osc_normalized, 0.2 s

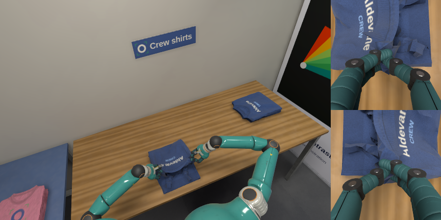R 480 -121 128, 28 48 -83, 94 5 34, 0, tips 0 0 144, 12 -3 145, -12 9 149. L 482 115 130, 28 -48 -83, -94 6 -34, 0, tips 0 3 145, 12 2 146, -12 -9 149. Base. Camera -124 170 1185, 72 -18 -67, -34 -93 -11

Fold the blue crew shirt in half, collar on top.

[-0.028, 0.003, -0.032, 0.000, 0.000, 0.042, 1.00, 0.000, 0.000, 0.000, 0.000, 0.000, 0.000, 0.000, 0.000, 0.000, -0.028, 0.002, -0.038, 0.000, 0.000, -0.042, 1.00, 0.000, 0.000, 0.000, 0.000, 0.000, 0.000, 0.000, 0.000, 0.000, 0.000, 0.000, 0.000]
